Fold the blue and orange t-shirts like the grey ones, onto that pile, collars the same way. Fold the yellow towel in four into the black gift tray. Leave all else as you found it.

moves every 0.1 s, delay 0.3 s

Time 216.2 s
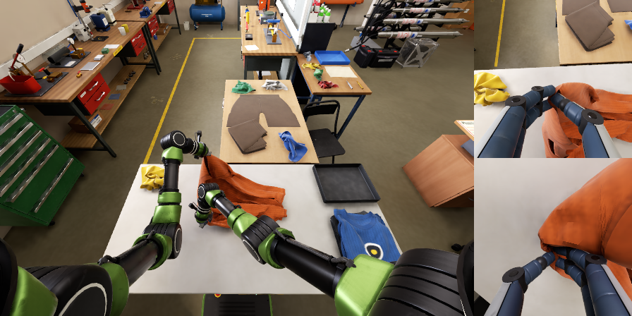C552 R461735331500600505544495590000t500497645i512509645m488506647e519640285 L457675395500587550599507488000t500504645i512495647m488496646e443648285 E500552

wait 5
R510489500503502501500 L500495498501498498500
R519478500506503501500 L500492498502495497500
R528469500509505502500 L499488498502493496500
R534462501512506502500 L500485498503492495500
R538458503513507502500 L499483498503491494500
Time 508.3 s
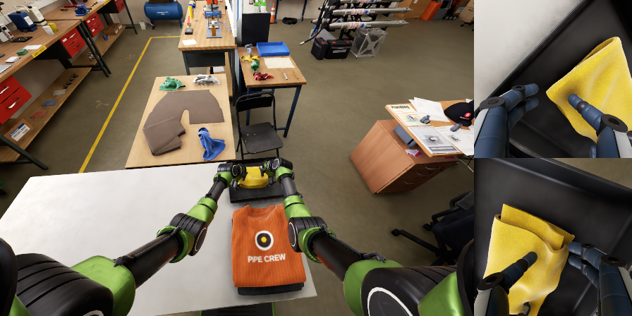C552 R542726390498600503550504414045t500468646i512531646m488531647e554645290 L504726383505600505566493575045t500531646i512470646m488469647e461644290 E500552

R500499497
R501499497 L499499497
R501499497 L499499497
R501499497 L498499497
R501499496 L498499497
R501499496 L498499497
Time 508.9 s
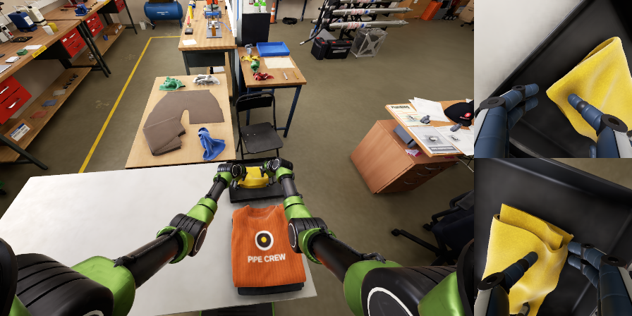C552 R542726389498600503550504414045t500468646i512531646m488530647e554646289 L504726383505600505566493575045t500531646i512470646m488469647e461644289 E500552

R501499496 L498499497
R501499496 L498499496
R502498495 L498498496
R502493494 L497493495
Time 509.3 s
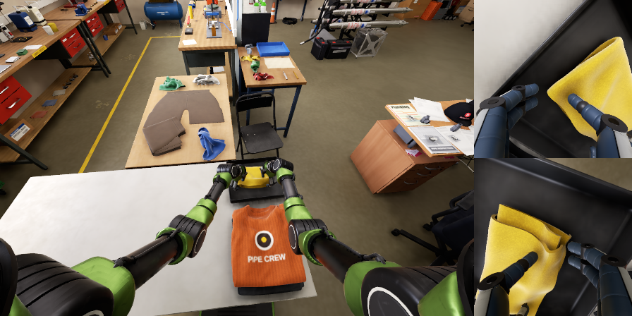C552 R543726388498600503550504414045t500468646i512531646m488530647e554646288 L503726382505600505566493575045t500532646i512470646m488469647e461644288 E500552

R502487492 L497486495
R503478491 L496478493
R504471490 L495472492
R506466491 L494467492
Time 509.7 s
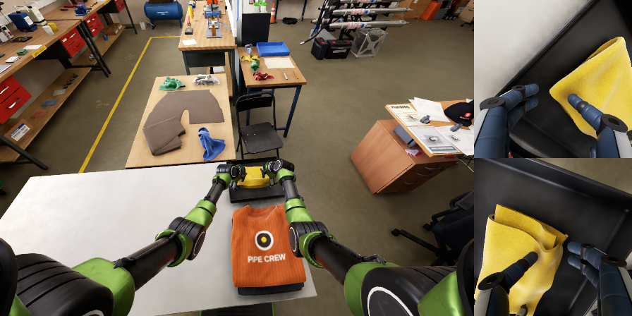C552 R543725387498600503550504414045t500468646i512531646m488530647e554648285 L502724381505600505566493575045t500532646i512470646m488469647e460646286 E500552

R507463491 L493464492
R509460492 L492460493
R512457493 L491457493
R515453494 L491453493
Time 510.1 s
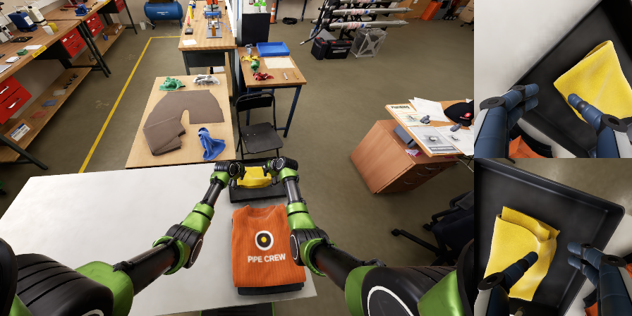C552 R545715384498600504550504414045t500468646i512531646m488530647e555650281 L501714379505600506566492575045t500532646i512470646m488469647e458649281 E500552

R516452495 L491452493
R512465496 L493465494
R506480497 L496480496
L498493498
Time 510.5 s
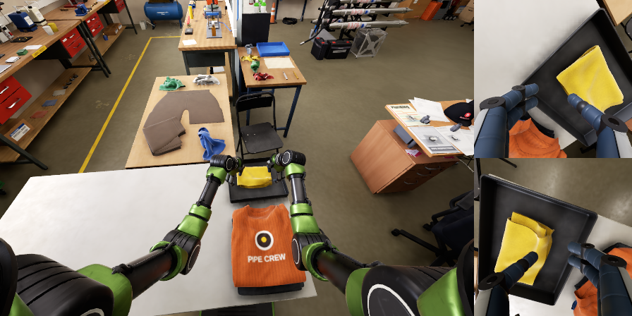C552 R549702382498600504550504414045t500468646i512531646m488530647e556651278 L498702377505600506566492575045t500532646i512470646m488469647e457650279 E500552

hold
R500499500500499500500
hold
hold
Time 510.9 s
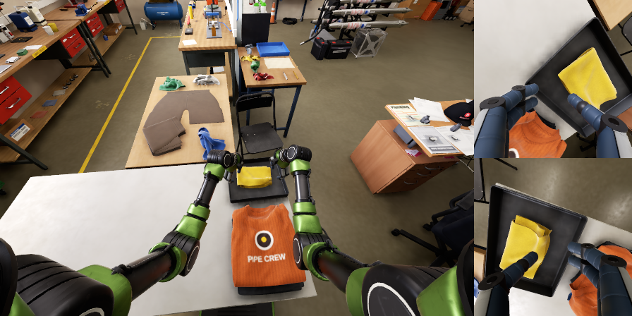C552 R551695382498600503550504414045t500468646i512531646m488530647e557651279 L497695376505600505566493575045t500532646i512470646m488469647e456650278 E500552

hold
R492513509504504501500
R484526518508509503500
R479536523510512505500
R479537523512513505500
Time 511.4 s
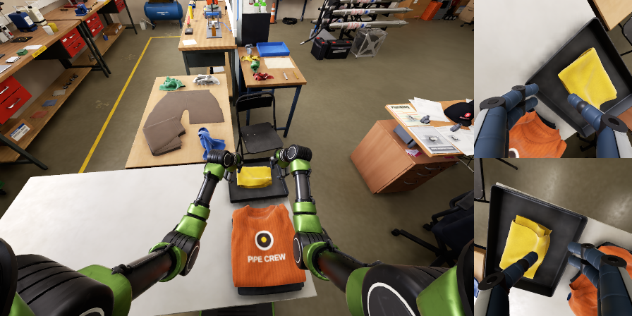C552 R551695382498600503551504414045t500468646i512531646m488530647e557651279 L497695376505600505566493575045t500532646i512470646m488469647e456650278 E500552

R482535519512513505500
R486532514512513505500
R490529508509509504500
R493527504
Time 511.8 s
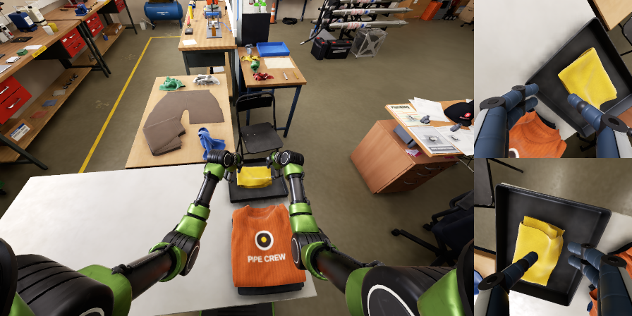C552 R546705389495599513541514410045t500468646i512531646m488530647e555651279 L497695376505600505566493575045t500532646i512470646m488469647e456650278 E500552

R495524502
R496522501
R497519501
R498516500
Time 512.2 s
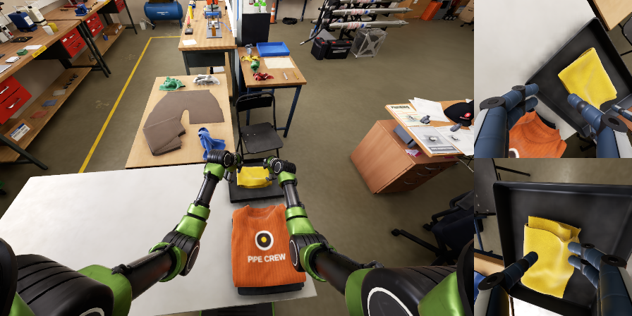C552 R542715393492597523530525408045t500468646i512531646m488530647e554651278 L497695376505600505566493575045t500532646i512470646m488469647e456650278 E500552

R499513498
R500511495
R500509493
R501507491
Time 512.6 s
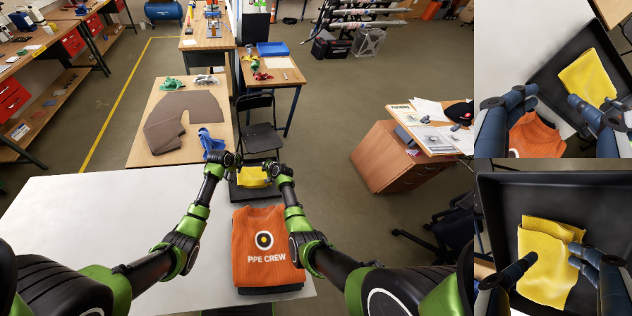C552 R541722394492597524529526408045t500468646i512531646m488530647e554650280 L497695376505600505566493575045t500532646i512470646m488469647e456650278 E500552

R501505489
R501502488
R501497488
R501492488i500500501
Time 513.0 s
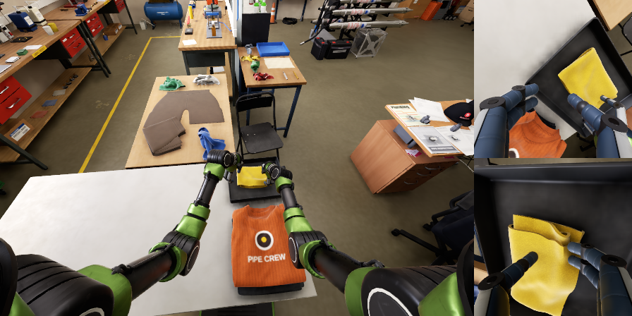C552 R541726392492597524529526408045t500468646i512530646m488530647e554650280 L497695376505600505566493575045t500532646i512470646m488469647e456650278 E500552

R502484489
R503477490
R505471490497498499500
R508466490494495497500
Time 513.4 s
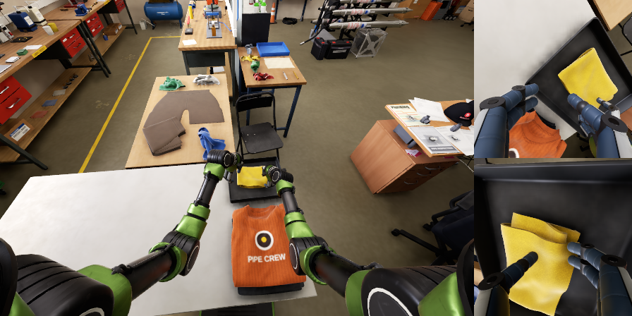C552 R542726389492597524529526408045t500468646i512530646m488530646e554652276 L497695376505600505566493575045t500532646i512470646m488469647e456650278 E500552

R511460491492493496500
R515454491491492496500
R518447492491492497500
R519446492491492497500
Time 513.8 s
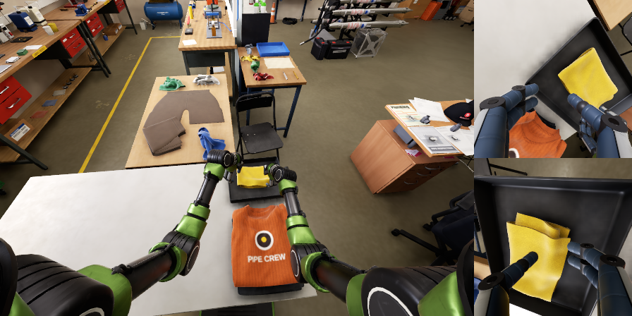C552 R543717386493597522531523408045t500468646i512530647m488530646e554653272 L497695376505600505566493575045t500532646i512470646m488469647e456650278 E500552

R515459494493494497500
hold
hold
hold
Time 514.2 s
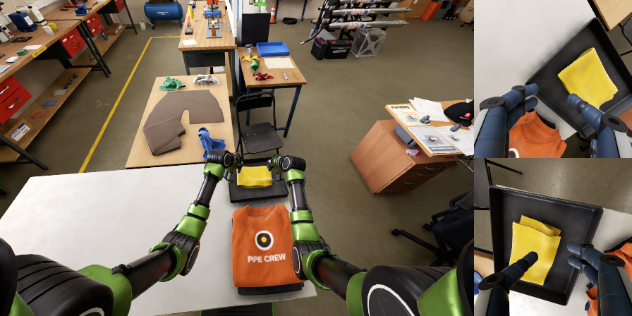C552 R549701383495599512540513409045t500468646i512530647m488530646e556653274 L497695376505600505566493575045t500532646i512470646m488469647e456650278 E500552

hold
hold
R502493495501496500500t500492500i500508499m500508500 L492493495501502501500t500508500i500492500m500492500
R504486491502492499500t500484500i500517499m500517500 L484487491502505502500t500516500i500483500m500484500
